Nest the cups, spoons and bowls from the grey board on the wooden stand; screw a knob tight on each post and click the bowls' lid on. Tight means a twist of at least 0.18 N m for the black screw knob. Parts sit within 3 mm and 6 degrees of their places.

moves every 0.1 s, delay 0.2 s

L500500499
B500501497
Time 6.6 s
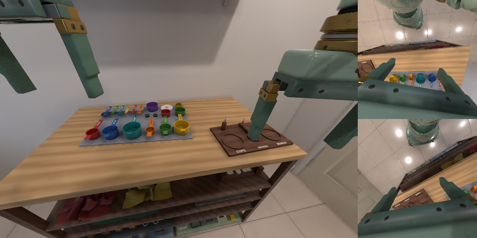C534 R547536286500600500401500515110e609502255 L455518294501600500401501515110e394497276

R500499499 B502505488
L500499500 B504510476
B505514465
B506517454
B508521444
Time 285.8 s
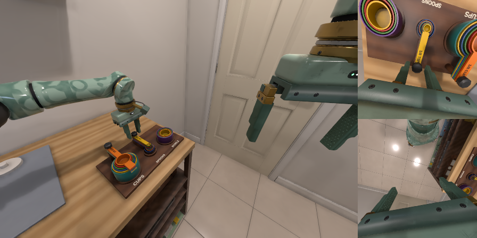C534 R547538287500600500401500515110e609502256 L451589351500600500461500408038e399531300

L501499500500444500500
L500499499500445500500
L500499500500444501500
L500499499500444500500
L500499499500445500500
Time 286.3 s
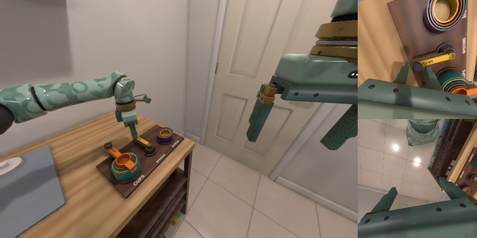C534 R547538287500600500401500515110e609502256 L451589351500600500552500414038e399533300

L500499499500445500500
L500500500500443501500
L500500500500444501500
L500499500500444500500
L500499499500444500500
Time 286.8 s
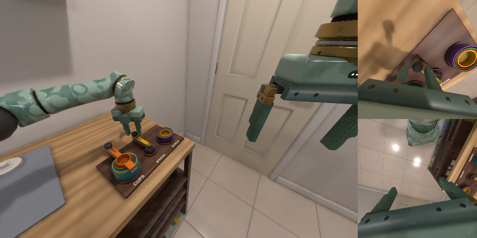C534 R547538287500600500401500515110e609502256 L451589351500600500599500512038e399538301

L500500499500444500500
L500500499500444500500
L500500500500445501500
L500499500500445501500
L500499499500444500500
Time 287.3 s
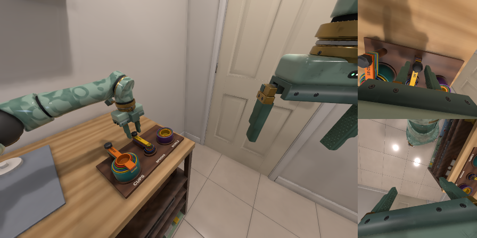C534 R547538287500600500401500515110e609502256 L451589351500600500548500588038e399541301

L500500499500444500500
L500500499500449500500
L500500499500458500500
L500500499500472500500
L500500500500486500500
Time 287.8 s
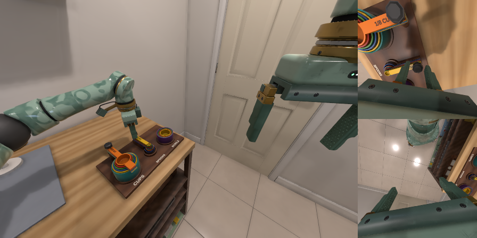C534 R547538287500600500401500515110e609502256 L451589351500600500451500587038e399546301

L500500500500496500462
L500500499500499500500
L500500499500507500500
L500499499500520500500
L500500499500534500500
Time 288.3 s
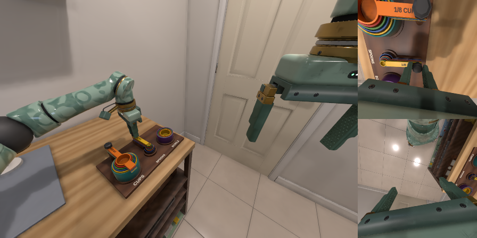C534 R547538287500600500401500515110e609502256 L451589351500600500430500572026e400547301

L500501499500546500500
L500502499500554500500
L500502499500556500500
L500502499500556500500
L500502499500556500500
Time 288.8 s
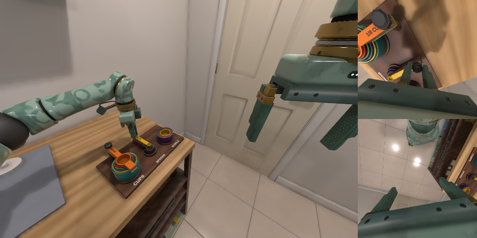C534 R547538287500600500401500515110e609502256 L451589351500600500500500600026e399543301

L500502499500556500500
L500501499500556500500
L500501499500556500500
L500501499500557500500
L500502499500557500500
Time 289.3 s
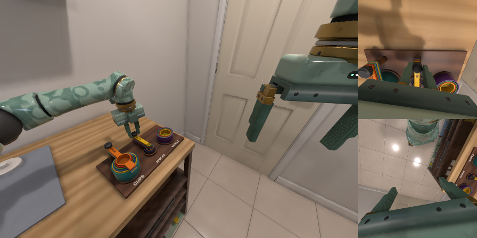C534 R547538287500600500401500515110e609502256 L451589351500600500580500560026e399539301

L500502499500555500500
L500501499500556500500
L500501499500557500500
L500501499500556500500
L500502499500555500500
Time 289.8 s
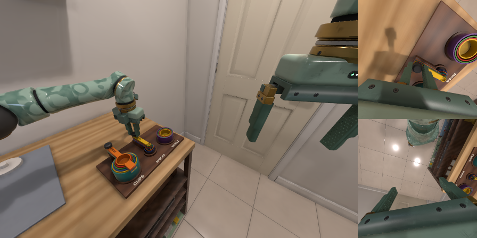C534 R547538287500600500401500515110e609502256 L451589351500600500587500450026e399534300

L499502499500555500500
L499501499500557500500
L499501499500557500500
L500501499500556500500
L500502499499556500500
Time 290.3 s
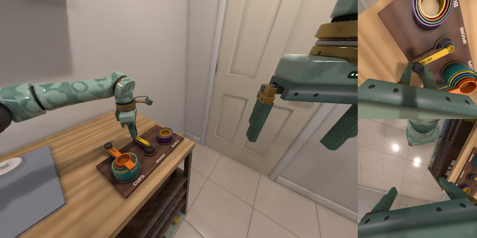C534 R547538287500600500401500515110e609502256 L451589351500600501511501401026e399532300

L499502499500556500500
L499501499500556500500
L499501499499556500500
L500501499499551500500
L500502499500541500500
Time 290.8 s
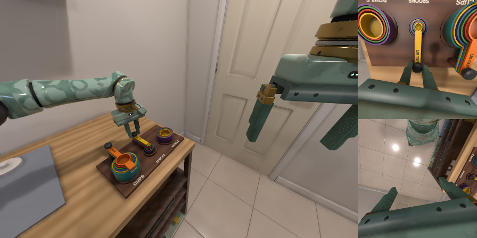C534 R547538287500600500401500515110e609502256 L451589351500600500414500449026e400529299

L500502499500528500500
L500502499500513500500
hold
hold
L500502499500497500515
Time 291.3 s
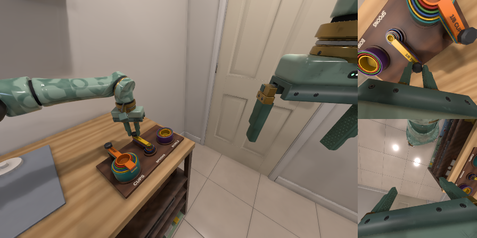C534 R547538287500600500401500515110e609502256 L451589351500600500400500500026e400528299

L500501499500484500512
L500499500500468500500
L500498500500456500500
L500499500500448500500
L500499500500444500500
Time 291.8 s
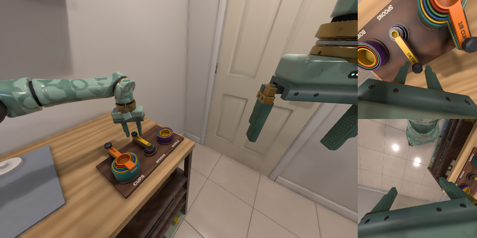C534 R547538287500600500401500515110e609502256 L451589351500600500405500469041e400529300

L499499499500444500500
L500498499500444500500
L500499499500444501500
L500499499500444501500
L500499500500444500500
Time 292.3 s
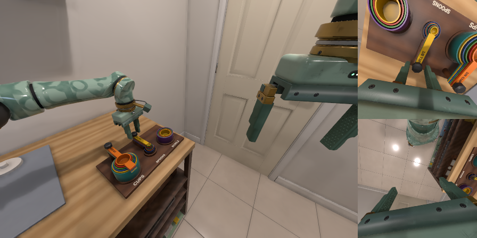C534 R547538287500600500401500515110e609502256 L451589351500600500478500402038e400531300

L500499500500444500500
L500499499500445500500
L500499499501444500500
L500499499500444501500
L500499499500444501500
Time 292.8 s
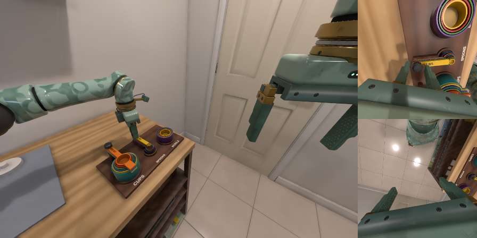C534 R547538287500600500401500515110e609502256 L451589351500600500573500432038e399534300

L500499500500444500500
L500500500500444500500
L500499499500444500500
L500499499500445501500
L500499499500445500500
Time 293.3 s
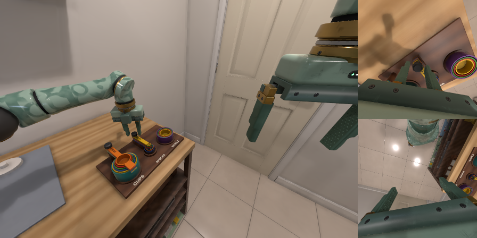C534 R547538287500600500401500515110e609502256 L451589351500600500595500530038e399538300

L500500500500444500500
L500500500500444500500
L500500499500444500500
L500500499500445500500
L500499499500451500500
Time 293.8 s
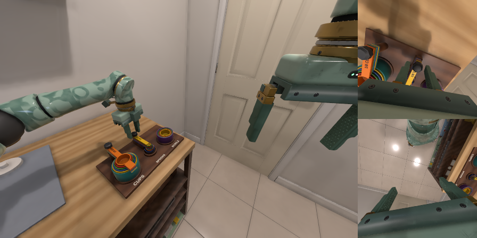C534 R547538287500600500401500515110e609502256 L451588351500600500533500594038e399542301

L500500499499461500500
L500500500500477500500
L500501500500491500462
hold
L500500499500501500500
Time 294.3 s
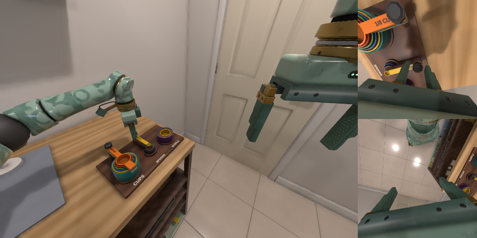C534 R547538287500600500401500515110e609502256 L451589351500600500456500590037e399545301

L500500499500508500500
L500501499500517500500
L500501499500534500500
L500501499500548500500
L500502499500555500500
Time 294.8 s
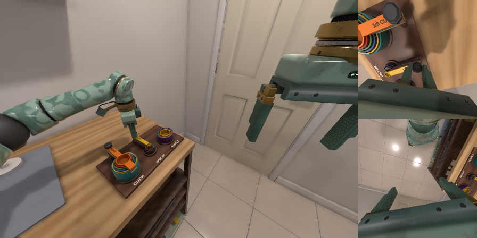C534 R547538287500600500401500515110e609502256 L451589351500600500466500594024e399545301

L500502499500557500500
L500502499500557500500
L500502499500556500500
L500502499500556500500
L500501499500557500500
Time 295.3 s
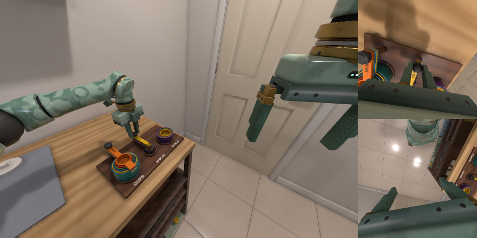C534 R547538287500600500401500515110e609502256 L451589351500600500559500581024e399540301

L500501498500556500500
L500501498500557500500
L500502498500556500500
L500502498500557500500
L500501499500557500500
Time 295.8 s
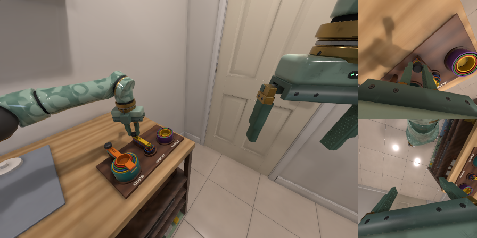C534 R547538287500600500401500515110e609502256 L451589351500600500598500480024e399535300

L500502499500557500500
L499501499500557500500
L499501499500556500500
L499502499500557500500
L499502499500557500500
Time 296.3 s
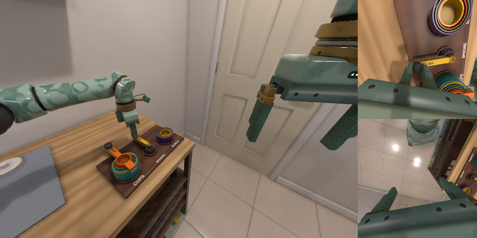C534 R547538287500600500401500515110e609502256 L451589351500600500532500405024e399532300

L499501499500557500500
L499501499499557500500
L499501499499556500500
L499502499500556500500
L499502500500556500500
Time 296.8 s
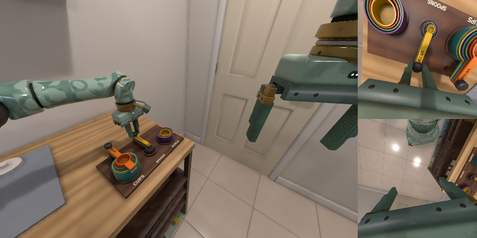C534 R547538287500600500401500515110e609502256 L451589351500600500433500426024e400529300

L499502500500553500500
L500501500500540500500
L500501500500526500500
L500501500500513500500
hold
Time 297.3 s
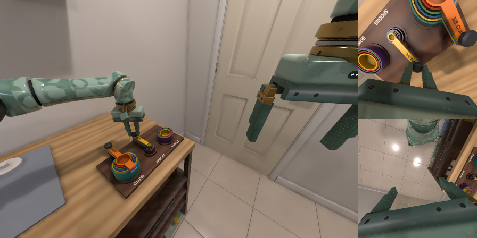C534 R547538287500600500401500515110e609502256 L451589351500600500400500504024e400527299

hold
L500501500500498500514
L500501500500487500500
L500501500500473500500
L500499499500459500500
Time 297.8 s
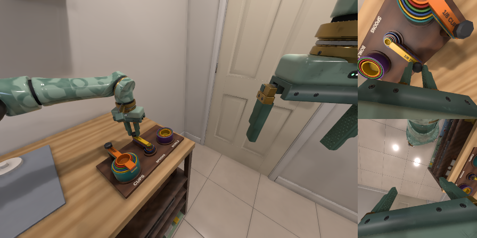C534 R547538287500600500401500515110e609502256 L451589351500600500401500511026e400527299

L500498499500449500500
L500499499500445500500
L500499500500444500500
L499499499500444500500
L500499499500444500500
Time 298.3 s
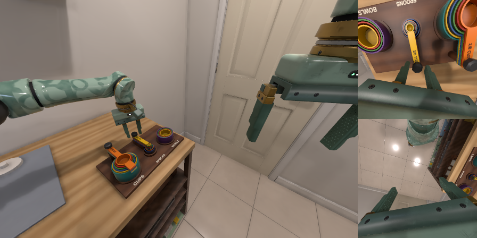C534 R547538287500600500401500515110e609502256 L451589351500600500421500439038e400529300

L500499500500445501500
L500499500500444501500
L500499499500444500500
L500499499500444500500
L500500499500445500500
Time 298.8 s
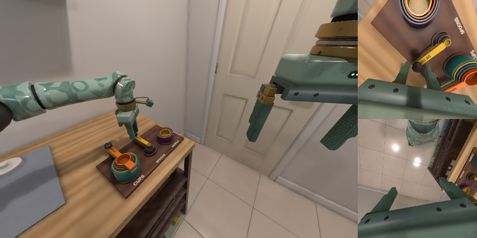C534 R547538287500600500401500515110e609502256 L451589351499600500513500401038e400532300

L500499500500444500500
L500499500500444501500
L500499499500445501500
L500500499501444501500
L500500499501444500500
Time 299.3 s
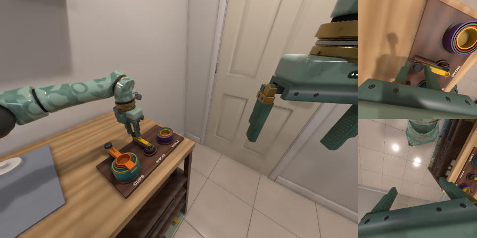C534 R547538287500600500401500515110e609502256 L451589351500600500596500471038e399536300

L500499499500445500500
L500500499500443500500
L501500500500444500500
L500500500500445500500
L500499500500444500500
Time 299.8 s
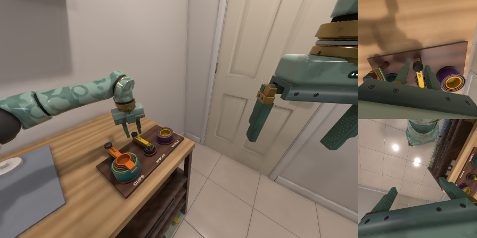C534 R547538287500600500401500515110e609502256 L451589351500600500573500569038e399540301

L500499499500444500500
L500500499500445500500
L500500499500446500500
L500500499499454500500
L500500499499465500500
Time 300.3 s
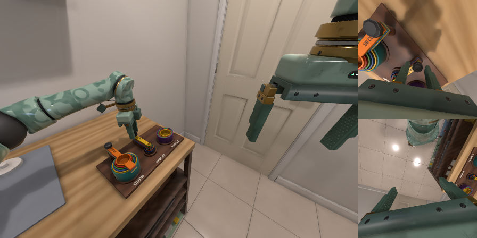C534 R547538287500600500401500515110e609502256 L451589351500600501488499599038e399544301

L500500500500481500500
L500501499500493500462
L500501499500498500500
L500501499500501500500
L500501499500511500500
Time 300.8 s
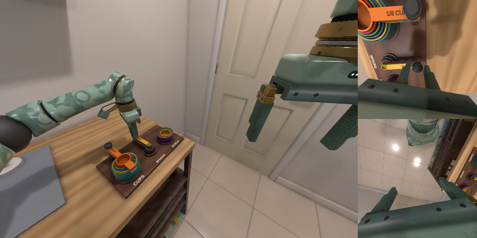C534 R547538287500600500401500515110e609502256 L451589351500600500438500579024e399546301

L500501499500523500500
L500501499500538500500
L500501499500551500500
L500502499500556500500
L500501499500557500500
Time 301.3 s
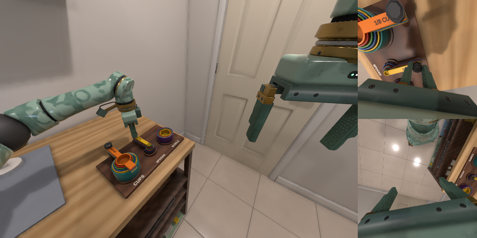C534 R547538287500600500401500515110e609502256 L451589351500600500475500597024e399544301

L500501499500557500500
L500502499500557500500
L500502499500557500500
L500502499500556500500
L500501499500556500500
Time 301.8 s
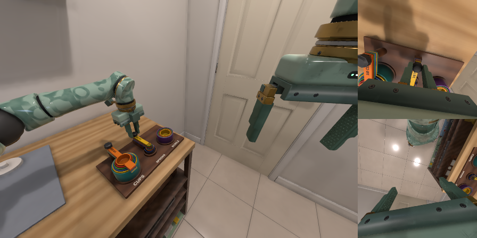C534 R547538287500600500401500515110e609502256 L451589351500600500571500570024e399539301

L500501499500557500500
L500501499500557500500
L500501499500557500500
L500502499500557500500
L500502499500557500500
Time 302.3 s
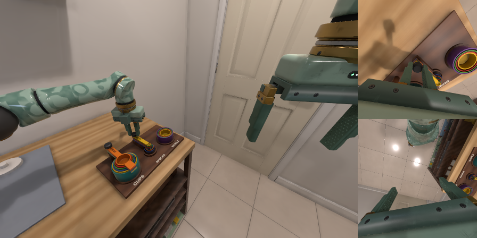C534 R547538287500600500401500515110e609502256 L451589351500600500599500484024e399536300

L500502499500556500500
L500501499500557500500
L500501499500557500500
L499502499500557500500
L499502499500556500500
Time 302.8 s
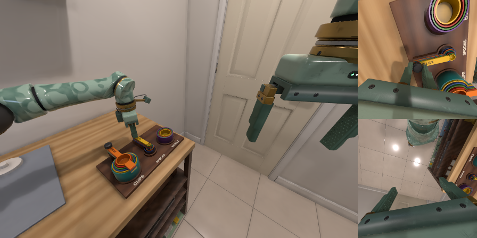C534 R547538287500600500401500515110e609502256 L451589351500600500525501403024e400532300

L499501499499554500500
L499501499499545500500
L500501499500532500500
L500501500500517500500
hold
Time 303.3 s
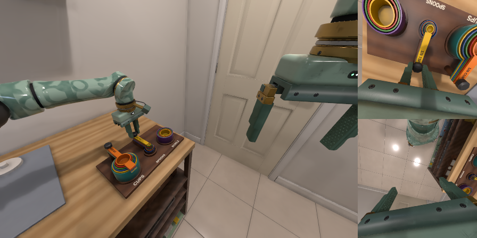C534 R547538287500600500401500515110e609502256 L451589351500600500439500421024e400530300

hold
L499501500500503500500
L499501499500514500500
L499501500500526500500
L500501500500533500500
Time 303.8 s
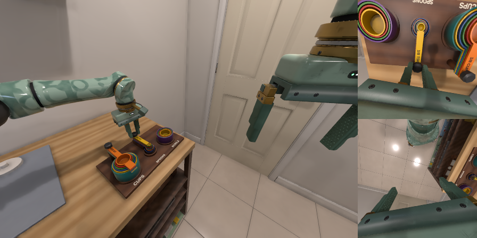C534 R547538287500600500401500515110e609502256 L451589351500600500431500428024e400529300

L500501500500532500500
L500501500500520500500
L500501500500509500500
hold
hold
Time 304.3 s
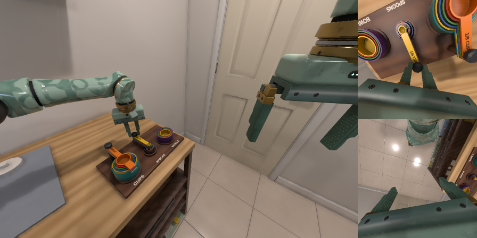C534 R547538287500600500401500515110e609502256 L451589351500600500406500466024e400528300

L500501500500502500519
hold
hold
hold
L499497499
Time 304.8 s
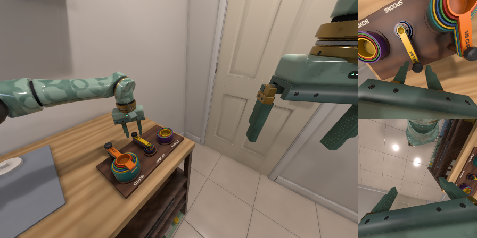C534 R547538287500600500401500515110e609502256 L451589351500600500405500468043e400528300

L495488498
L487480496500499500500
L469482490500494500500
L453490486500487500497
L450496485500477500500
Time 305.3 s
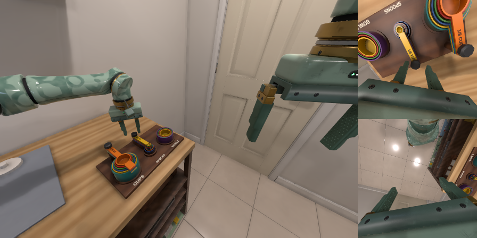C534 R547538287500600500401500515110e609502256 L448585351500600500405500468043e398526298

L457499487500470501500
L466500490499467501500
L470500491499466500500
L472500492500466500500
L473500492500466501500
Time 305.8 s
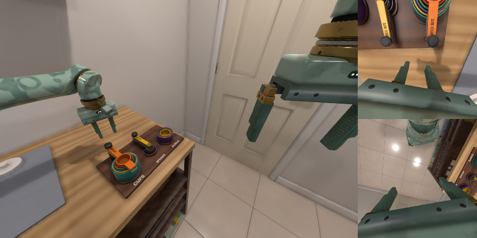C534 R547538287500600500401500515110e609502256 L425583344500600500428500431040e383528285

L474499492500467501500
L474499492500467500500
L473500492500467500500
L473500492500467500500
L473500492500467501500
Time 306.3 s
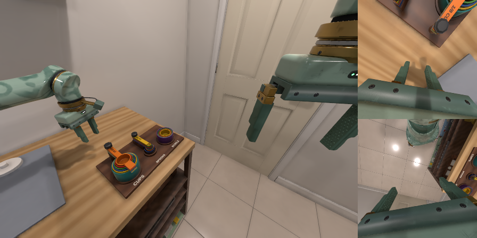C534 R547538287500600500401500515110e609502256 L409583340500600500489500401040e374533275

L473500492500467501500
L473500492500467500500
L473499492500466500500
L473500492500467500500
L473500492500467500500
